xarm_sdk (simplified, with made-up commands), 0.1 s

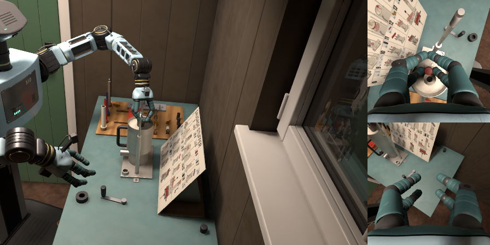R 534 -290 1147, 46 54 -71, 76 -64 0, 28, tips 19 -22 131, 19 22 131, -19 22 131, -19 -23 131. L 554 172 1049, 27 -42 -87, -84 -54 0, 0, tips 19 4 131, 19 -8 131, -19 -16 131, -19 15 131. Base. Camera 918 -950 1870, -14 81 -57, 96 26 13
right.set_servo_cartesian([534.3, -290.3, 1146.9, 179.8, -44.8, 50.0])
right.set_gripper_position(216)
right.move_thumb(18.7, -22.2, 130.9)
right.move_index(18.6, 22.3, 130.8)
right.move_middle(-18.6, 22.2, 130.8)
right.move_ring(-18.6, -22.6, 130.9)
left.set_servo_cartesian([553.7, 171.7, 1049.0, 179.9, -29.8, -57.4])
left.set_gripper_position(0)
left.move_thumb(18.5, 4.2, 130.8)
left.move_index(18.6, -8.5, 130.8)
left.move_middle(-18.6, -15.9, 130.9)
left.move_ring(-18.6, 14.5, 130.7)
base.move(0.0, 0.0, 0.0)

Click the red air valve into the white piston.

right.set_servo_cartesian([534.1, -290.3, 1147.0, 179.7, -44.8, 50.0])
right.set_gripper_position(218)
right.move_index(18.6, 22.4, 130.7)
right.move_middle(-18.6, 22.9, 131.0)
left.set_servo_cartesian([550.1, 164.1, 1044.5, 179.4, -30.1, -64.7])
left.move_thumb(18.5, 2.2, 129.8)
left.move_index(18.6, -3.9, 128.9)
left.move_middle(-18.6, -11.7, 129.7)
left.move_ring(-18.6, 10.6, 129.5)
